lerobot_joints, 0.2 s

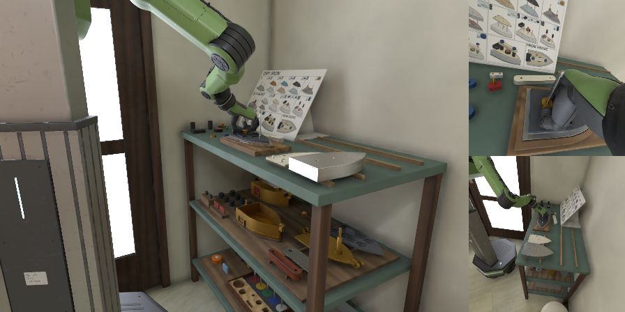R joints -28 52 109 -73 121, 338 -503 838, 30 -6 -95, 5 -100 8, 10, tips 17 29 106, 18 64 107, 6 44 70, -10 41 62. Torso joints 762. Base. Camera -768 -403 1050, 96 -5 -26, -5 -100 -1
{"j1.pos": -28.2, "j2.pos": 52.3, "j3.pos": 108.6, "j4.pos": -73.5, "j5.pos": 121.4, "grip.pos": 11, "thumb_x.pos": 16.8, "thumb_y.pos": 28.6, "thumb_z.pos": 106.0, "index_x.pos": 17.8, "index_y.pos": 63.8, "index_z.pos": 106.8, "middle_x.pos": 6.4, "middle_y.pos": 44.0, "middle_z.pos": 70.3, "ring_x.pos": -10.4, "ring_y.pos": 40.8, "ring_z.pos": 62.1, "t1.pos": 761.8, "forward.pos": 0.0, "left.pos": 0.0, "turn_left.pos": 0.0}

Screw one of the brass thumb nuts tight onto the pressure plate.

{"j1.pos": -15.8, "j2.pos": 43.7, "j3.pos": 104.8, "j4.pos": -93.4, "j5.pos": 126.9, "grip.pos": 6, "thumb_x.pos": 17.6, "thumb_y.pos": 31.4, "thumb_z.pos": 104.2, "index_x.pos": 17.8, "index_y.pos": 61.0, "index_z.pos": 106.1, "middle_x.pos": 6.4, "middle_y.pos": 44.0, "middle_z.pos": 67.3, "ring_x.pos": -10.4, "ring_y.pos": 41.3, "ring_z.pos": 59.4, "t1.pos": 761.9, "forward.pos": 0.0, "left.pos": 0.0, "turn_left.pos": 0.0}
